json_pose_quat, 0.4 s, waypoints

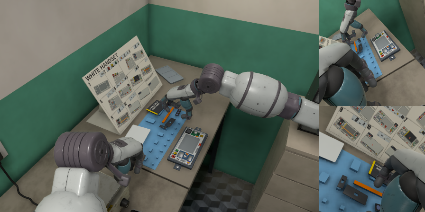R 681 -593 42, 3 0 -100, 100 -8 3, 33, tips 23 21 138, 23 95 140, 9 54 93. L 641 -190 154, 0 0 -100, -2 100 0, 30, tips 21 -33 153, 30 -83 155, 6 -83 154. Base. Camera 368 145 786, 35 -66 -66, -88 -47 0
{"right": {"position": [0.681, -0.593, 0.042], "rotation": [0.009, 0.735, 0.678, 0.012], "gripper": 0.033, "thumb": [0.023, 0.021, 0.138], "index": [0.023, 0.095, 0.140], "middle": [0.009, 0.054, 0.093]}, "left": {"position": [0.641, -0.190, 0.154], "rotation": [0.000, 0.011, -1.000, 0.000], "gripper": 0.030, "thumb": [0.021, -0.033, 0.153], "index": [0.030, -0.083, 0.155], "middle": [0.006, -0.083, 0.154]}, "base": [0.000, 0.000, 0.000]}

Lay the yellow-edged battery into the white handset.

{"right": {"position": [0.786, -0.630, 0.039], "rotation": [0.003, 0.747, 0.664, 0.000], "gripper": 0.034, "thumb": [0.024, 0.021, 0.138], "middle": [0.008, 0.054, 0.092]}, "left": {"position": [0.641, -0.190, 0.153], "rotation": [0.001, 0.011, -1.000, 0.001], "index": [0.030, -0.083, 0.154]}}
